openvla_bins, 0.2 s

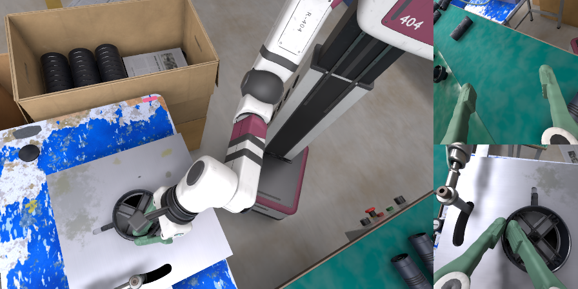R -148 180 516, -65 58 48, -34 -80 50, 2. L 496 384 534, -87 22 44, 12 -77 63, 100. Camera 749, 15 -42 -89

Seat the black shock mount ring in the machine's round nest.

128 129 130 127 128 126 0 128 128 128 128 128 128 255
